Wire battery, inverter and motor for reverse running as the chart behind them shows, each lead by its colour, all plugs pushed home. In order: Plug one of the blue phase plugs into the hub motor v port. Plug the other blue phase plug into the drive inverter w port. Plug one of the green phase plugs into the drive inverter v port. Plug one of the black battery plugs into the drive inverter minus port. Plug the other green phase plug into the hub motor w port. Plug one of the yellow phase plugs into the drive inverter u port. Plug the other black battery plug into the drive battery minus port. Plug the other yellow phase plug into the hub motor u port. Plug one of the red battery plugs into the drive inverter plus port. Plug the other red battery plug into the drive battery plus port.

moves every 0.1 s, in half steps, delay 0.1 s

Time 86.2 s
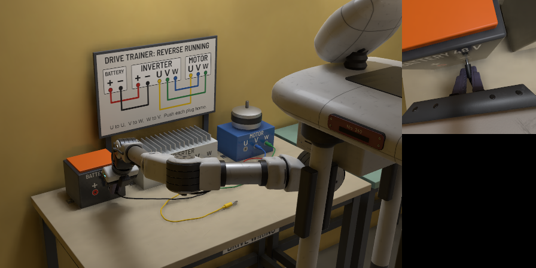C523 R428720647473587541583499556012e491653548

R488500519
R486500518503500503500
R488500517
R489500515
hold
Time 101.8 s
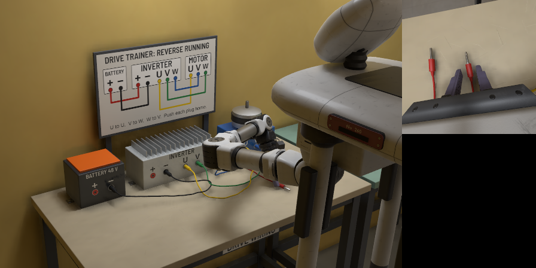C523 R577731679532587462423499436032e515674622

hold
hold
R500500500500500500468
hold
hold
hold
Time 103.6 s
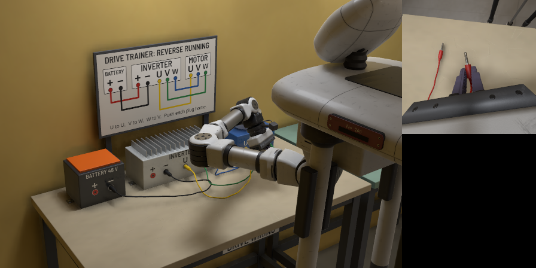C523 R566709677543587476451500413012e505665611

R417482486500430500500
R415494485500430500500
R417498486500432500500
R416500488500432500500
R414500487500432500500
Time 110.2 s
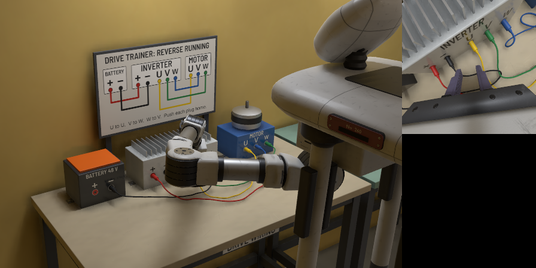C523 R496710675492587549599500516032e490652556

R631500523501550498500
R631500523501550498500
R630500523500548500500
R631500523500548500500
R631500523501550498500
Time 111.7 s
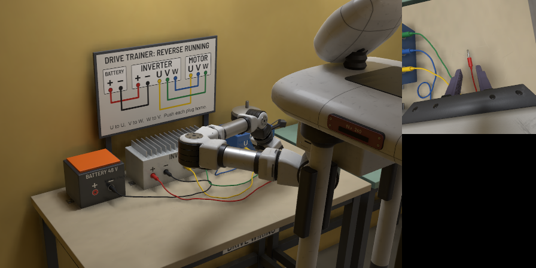C523 R572714690538587532564500423032e497659597

hold
R500502500
R505516504
R511532509
R519552512498502499500
R522564516
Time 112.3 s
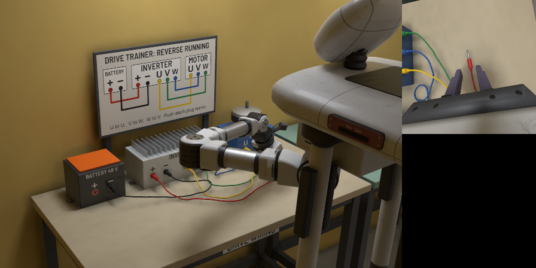C523 R574720691539587531564499423032e498663599

R520560515
R517548512
R510532507
R507518505
R503508503
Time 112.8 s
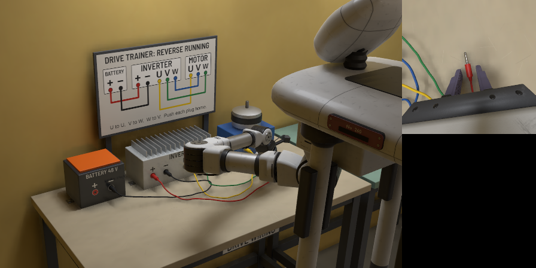C523 R578731694539587531563499423032e501668604

hold
hold
R498500499500500500468
hold
R500500500
hold
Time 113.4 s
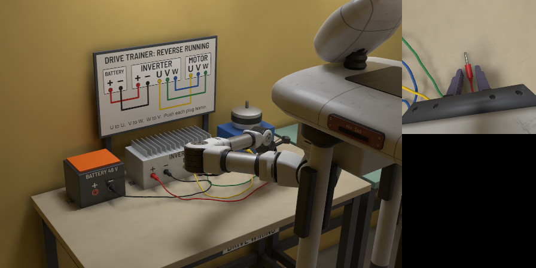C523 R578732694539587531563499423014e501669604

hold
hold
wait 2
R498482499
R494462498502498501500
R480436491500494500500
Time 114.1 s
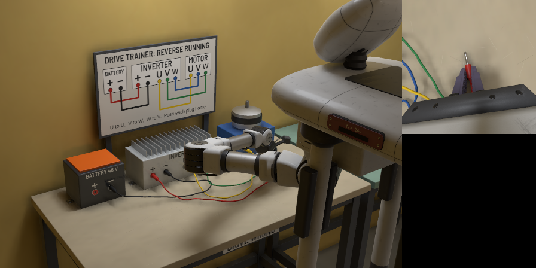C523 R578729694539587531564500423012e501666603

R463416484500488500500
R437412473500482500500
R415420464500476500500
R397434456498472499500
R388452452498470499500
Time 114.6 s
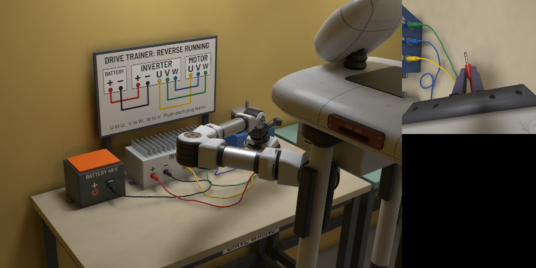C523 R565710689534586537573500432012e495656591

R384472451500468500500
R382486450500468500500
R383494448500468500500
R383500448499468502500
R383502448497468501500e503506412
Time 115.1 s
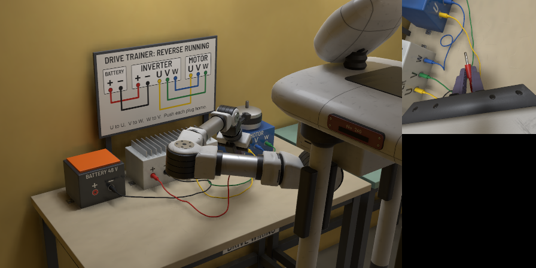C523 R531703673521586546591500459012e490651557

R382502450498468499500e506506414
R382502450500468500500e510504420
R383500448499468502500
R383500448499468502500
R381500447500468500500
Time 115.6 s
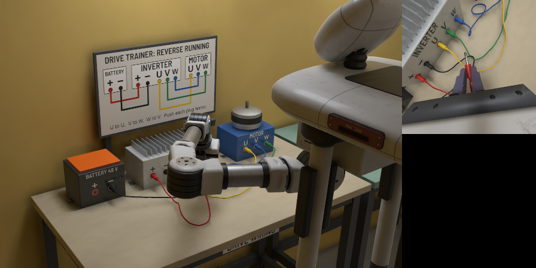C523 R503703660508587549599500485012e492653540

R381502447500468500500
R381502447500468500500
R383500448499468502500
R383500448499468502500
R381500447498468499500
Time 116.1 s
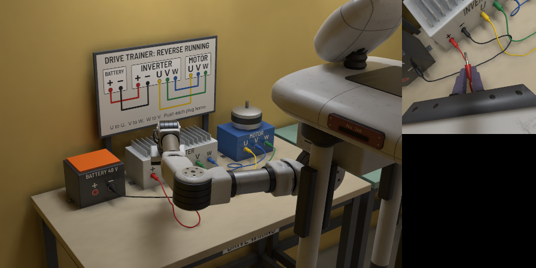C523 R471703645493587550599499514012e496653527

R381502447500468500500
R384502446499468502500
R387504450499468502500
R398512463500470500500
R412526478500474500500
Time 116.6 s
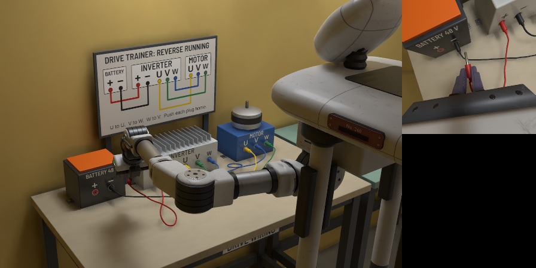C523 R440703630479587545590499543012e497653525

R427544497499482502500
R444556515499488502500
R463560526
R477554529
R488540523
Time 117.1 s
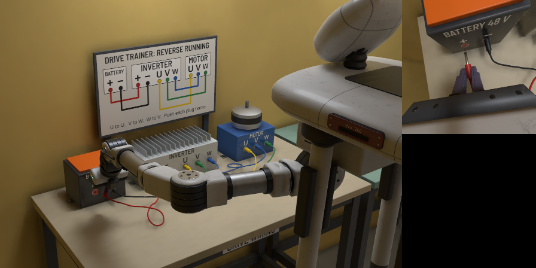C523 R421716630473587541583499556012e493660536

R494524515
R499510506
R501502503
R500500500
hold
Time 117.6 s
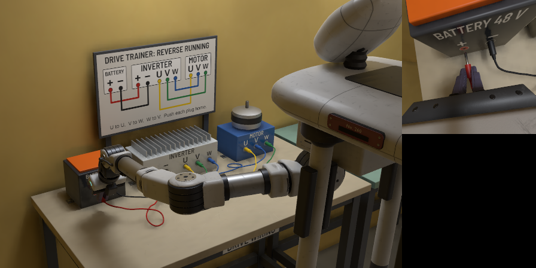C523 R420720633472587541583500556012e493662538

R499500502
R498498506
R495498507
R494498508
R493498510
R493500510
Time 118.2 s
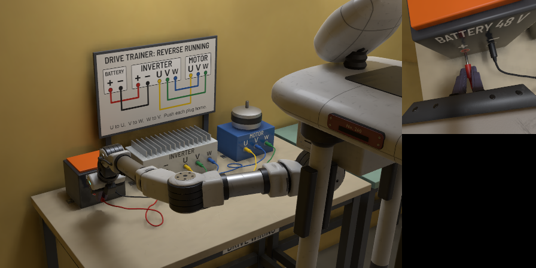C523 R418720634472587542583500556012e492662541

R494500508500498500500
R494500508
R493500510
R493500510
R493500510
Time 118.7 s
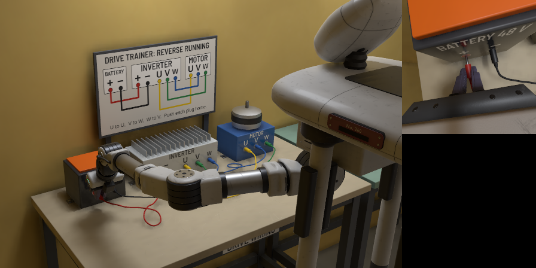C523 R417720637472587541582500557012e492662544

R491500511
R490500513
R491500511
R490500513
R489500515
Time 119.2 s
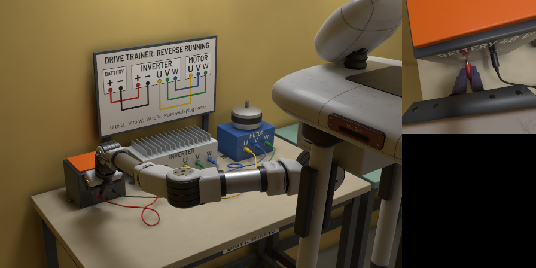C523 R416720639473587541583499556012e491662546

R486500518
R485500520
R488500517
R490500513
hold
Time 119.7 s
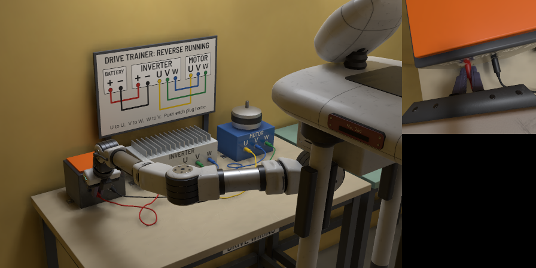C523 R414720641473587540583499556012e490662550

hold
R495498507503500503520
R497498503
R497498501
hold
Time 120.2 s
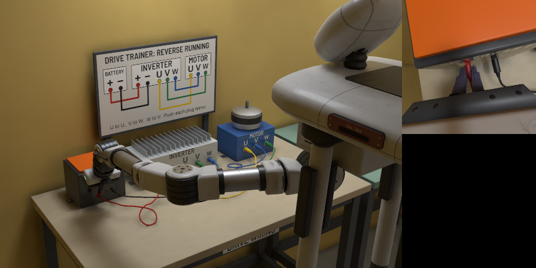C523 R414720641473587541583499556023e490662550

hold
hold
hold
hold
R504484495
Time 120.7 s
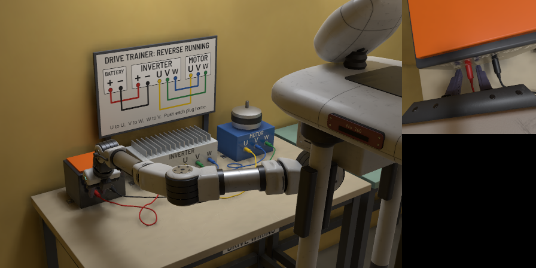C523 R414720641472587541583500556032e491662549

R507466488
R515446474
R525438461
R538446442
R548462429
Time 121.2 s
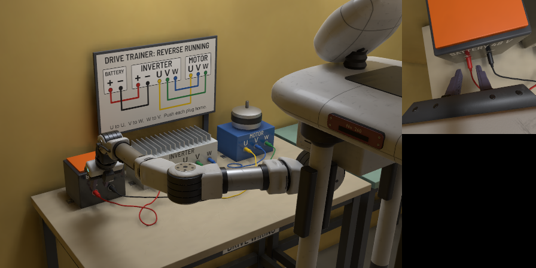C523 R418708635472587541583500556032e492657542

R545480430
R540492441
R528498460
R517500475
hold
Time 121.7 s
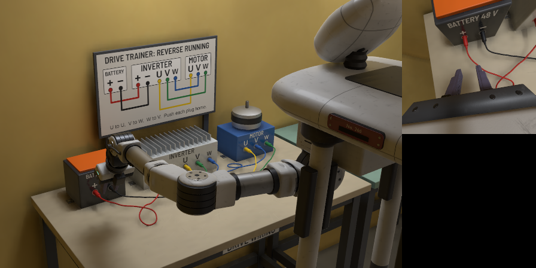C523 R429705620472587541583500556032e499653522

hold
hold
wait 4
R501500498
hold
R500500500
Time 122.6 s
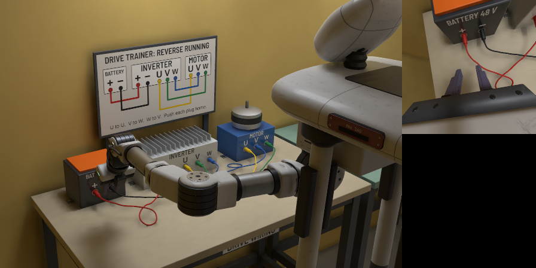C523 R429705619472587541583500556032e499653521

hold
hold
hold
hold
hold
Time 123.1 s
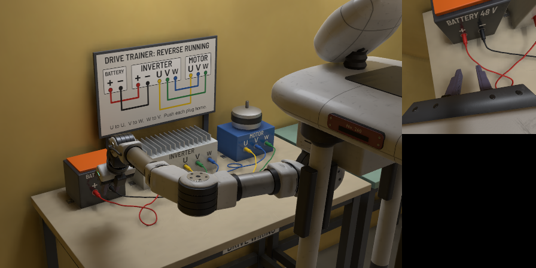C523 R429705619472587541583500556032e499653521

hold
hold
hold
hold
hold
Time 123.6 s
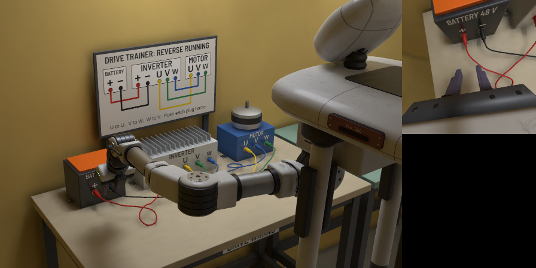C523 R429705619472587541583500556032e499653521

done
